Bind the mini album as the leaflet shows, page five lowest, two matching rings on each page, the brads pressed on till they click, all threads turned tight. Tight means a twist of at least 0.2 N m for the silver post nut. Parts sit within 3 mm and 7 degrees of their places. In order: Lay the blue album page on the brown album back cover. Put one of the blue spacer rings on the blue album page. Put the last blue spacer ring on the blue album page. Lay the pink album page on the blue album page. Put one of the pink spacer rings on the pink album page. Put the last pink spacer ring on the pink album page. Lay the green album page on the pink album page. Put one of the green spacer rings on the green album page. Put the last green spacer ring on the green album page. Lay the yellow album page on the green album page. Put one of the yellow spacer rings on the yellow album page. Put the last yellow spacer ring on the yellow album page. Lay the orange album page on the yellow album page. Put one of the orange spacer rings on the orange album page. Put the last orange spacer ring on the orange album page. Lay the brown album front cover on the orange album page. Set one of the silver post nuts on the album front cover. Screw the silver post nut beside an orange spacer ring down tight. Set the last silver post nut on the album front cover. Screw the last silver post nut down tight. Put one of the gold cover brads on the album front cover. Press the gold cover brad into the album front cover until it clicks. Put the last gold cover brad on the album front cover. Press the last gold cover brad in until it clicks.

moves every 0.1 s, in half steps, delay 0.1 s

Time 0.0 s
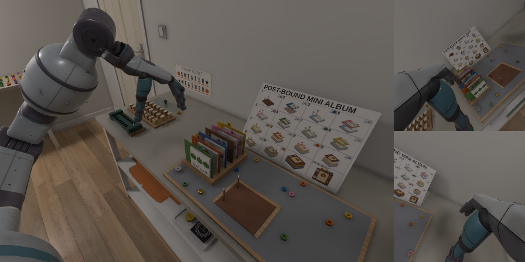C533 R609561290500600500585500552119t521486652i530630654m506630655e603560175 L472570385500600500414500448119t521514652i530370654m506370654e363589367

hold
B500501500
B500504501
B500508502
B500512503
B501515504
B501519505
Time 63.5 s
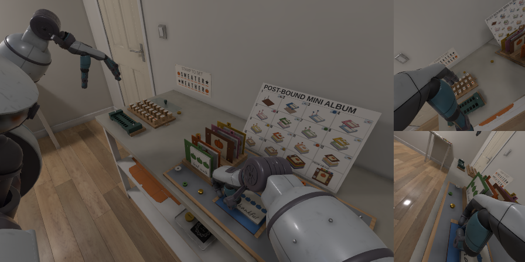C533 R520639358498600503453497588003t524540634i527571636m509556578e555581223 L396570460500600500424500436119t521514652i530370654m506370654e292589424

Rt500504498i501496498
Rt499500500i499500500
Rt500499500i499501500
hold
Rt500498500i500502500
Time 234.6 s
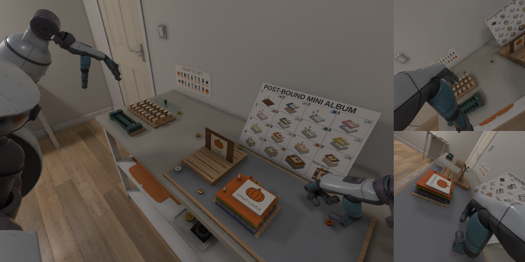C533 R592632336497600504453495588014t524534633i526583635m509555593e554581217 L396570460500600500423500436119t521514652i530370654m506370654e292589424

R531526481
R517512492
R505504498
hold
hold
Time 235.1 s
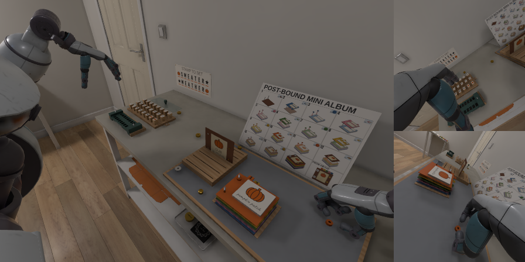C533 R596636334498600503453496588014t524534633i526583635m509555593e554582217 L396570460500600500424500436119t521514652i530370654m506370654e292589424

R496512509
R495524515
R495532515
R498528505
R498516499
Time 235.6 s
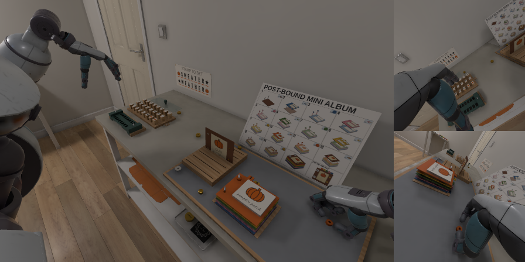C533 R596641337498600503453496588014t524534633i526583635m509555593e554585219 L396570460500600500424500436119t521514652i530370654m506370654e292589424

hold
R500500500
hold
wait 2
Rt500503500i500496500
R502500501t500505500i500495500
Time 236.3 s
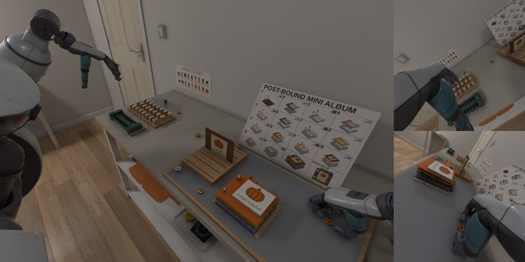C533 R596642336498600503453496588014t524534633i526583635m509555593e554585219 L396570460500600500424500436119t521514652i530370654m506370654e292589424

Ri500495500
Ri501495500
Ri501495500
Rt500501500i501495500
Rt500502500i500495500
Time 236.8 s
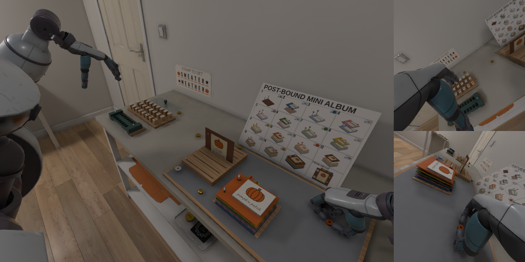C533 R596642336498600503453496588006t524539633i527575636m509555593e554585219 L396570460500600500424500436119t521514652i530370654m506370654e292589424

Rt500503500i500495500
Rt500499500i500499500
R500500500t501503499i501497498m500499499
Rm500499497
Rt501505498i501496498m500500496
